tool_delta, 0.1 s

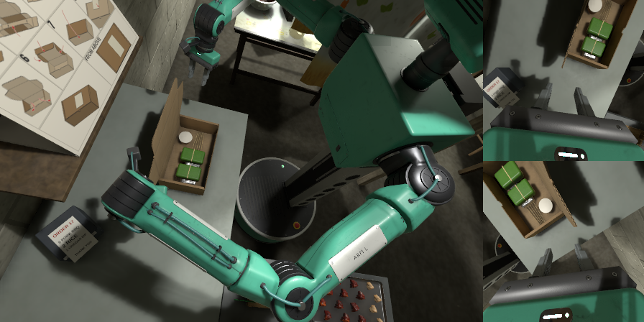R -15 664 637, -11 97 -20, -86 1 52, 46. L -111 646 173, -1 97 25, 100 1 3, 45. Base. Camera 876, 20 88 42, 97 -23 0

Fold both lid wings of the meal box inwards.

R499530483505503475500 L500500500 B500500500
